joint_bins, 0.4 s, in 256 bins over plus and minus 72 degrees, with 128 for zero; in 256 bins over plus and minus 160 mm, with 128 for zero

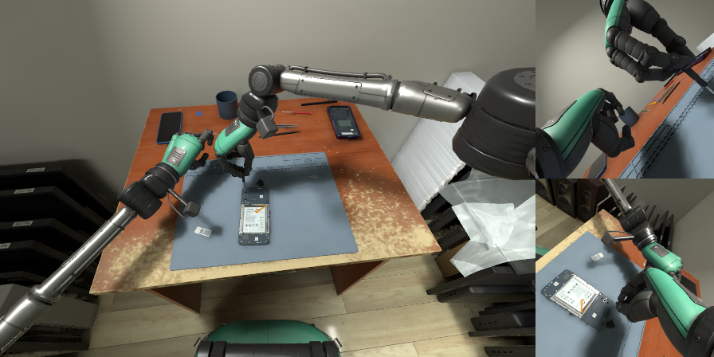R joints 93 16 -96 77 107 -62 -39, 481 64 845, -7 -18 -98, -11 98 -17, 0, tips 16 37 124, 21 50 122, 4 48 119, -9 33 67, -19 34 62. L joints 10 38 -23 105 -14 -3 41, 578 161 825, 73 -24 -63, -54 37 -76, 10, tips 17 -29 107, 18 -65 108, 7 -44 74, -10 -41 65, -21 -40 59. Torso joints 218. Base. Head 0 44. Camera 148 0 1259, 60 0 -80, 0 -100 0

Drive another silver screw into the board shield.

133 133 122 138 119 140 161 0 128 128 128 128 128 128 128 128 128 128 128 128 128 128 128 128 128 128 128 128 128 128 27 128 128 128 128 128 128 128 128 128 128 128 128 128 128 128 128 128 128 128 128 128
